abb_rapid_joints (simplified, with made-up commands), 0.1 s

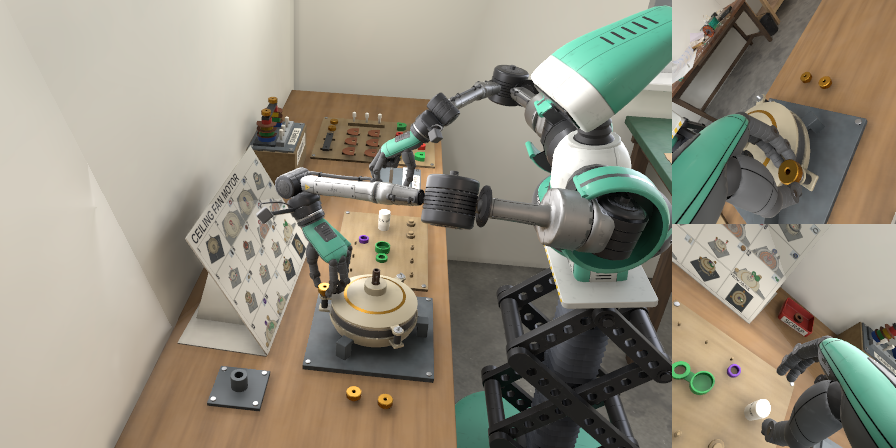R joints 99 75 -85 136 62 -75 64, 442 -209 151, 0 1 -100, 100 1 0, 51, tips 15 14 124, 23 80 125, 6 80 125, -10 40 66, -22 39 60. L joints 107 7 -122 39 114 -115 170, 567 183 102, 0 1 -100, 81 -59 -1, 23, tips 15 -27 125, 24 -65 125, 6 -66 125, -10 -40 66, -22 -39 60. Torso joints 233. Base. Camera 455 1283 926, 7 -85 -52, -99 -10 3
T_ROB_R: MoveAbsJ [99.0,75.5,-85.4,136.0,61.7,-75.4,63.5], v10, fine, tool0;
T_ROB_R: g_MoveTo 51.4;
T_ROB_R: Set_thumb [14.8,13.6,124.4];
T_ROB_R: Set_index [23.3,80.0,125.5];
T_ROB_R: Set_middle [6.4,80.0,125.3];
T_ROB_R: Set_ring [-9.9,39.8,66.1];
T_ROB_R: Set_little [-21.7,39.1,59.5];
T_ROB_L: MoveAbsJ [106.8,6.6,-122.1,39.1,113.5,-115.3,170.0], v10, fine, tool0;
T_ROB_L: g_MoveTo 23.0;
T_ROB_L: Set_thumb [15.1,-27.2,124.7];
T_ROB_L: Set_index [23.6,-64.6,125.4];
T_ROB_L: Set_middle [6.2,-65.7,125.0];
T_ROB_L: Set_ring [-10.0,-40.5,66.0];
T_ROB_L: Set_little [-21.5,-38.8,59.9];
Set_torso [232.5];
Set_base [0.0,0.0,0.0];

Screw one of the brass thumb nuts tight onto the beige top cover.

T_ROB_R: g_MoveTo 51.2;
T_ROB_R: Set_thumb [14.8,14.1,124.4];
T_ROB_R: Set_index [23.3,79.6,125.5];
T_ROB_R: Set_middle [6.3,79.3,125.4];
T_ROB_R: Set_ring [-9.9,39.8,65.8];
T_ROB_R: Set_little [-21.6,39.1,59.1];
T_ROB_L: MoveAbsJ [108.4,8.2,-122.4,44.5,111.1,-113.5,166.6], v300, fine, tool0;
T_ROB_L: g_MoveTo 22.7;
T_ROB_L: Set_thumb [15.1,-25.8,124.5];
T_ROB_L: Set_index [23.6,-65.6,125.5];
T_ROB_L: Set_middle [6.2,-61.7,125.5];
T_ROB_L: Set_ring [-10.0,-40.4,65.5];
T_ROB_L: Set_little [-21.3,-38.8,59.9];
Set_base [0.1,0.1,0.0];
